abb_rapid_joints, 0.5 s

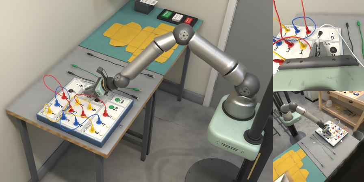R joints -2 57 31 87 45 -29 121, 769 256 73, 82 17 -55, 20 -98 0, 11. Torso joints 493. Camera -1 1363 1284, 30 -68 -67, -89 -45 6
MoveAbsJ [-1.5,57.2,31.0,86.7,44.8,-28.9,120.7], vmax, fine, tool0;
g_MoveTo 11.0;
Set_torso [492.7];

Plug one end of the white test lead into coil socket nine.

MoveAbsJ [-1.5,57.3,31.1,86.7,44.7,-29.1,120.6], vmax, fine, tool0;
g_MoveTo 0.0;
